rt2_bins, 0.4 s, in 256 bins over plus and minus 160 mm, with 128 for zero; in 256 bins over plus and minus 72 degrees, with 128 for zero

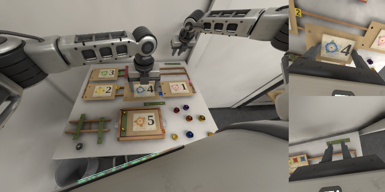R 588 -375 865, 39 -10 -91, -24 -97 0, 26. L 378 -102 861, 1 0 -100, -24 -97 0, 97. Base. Head -17 55. Camera 109 -21 1204, 55 -17 -82, -29 -96 0

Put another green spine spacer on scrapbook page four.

0 128 128 128 128 128 128 194 59 128 128 128 128 128 56 128 128 128 128 128
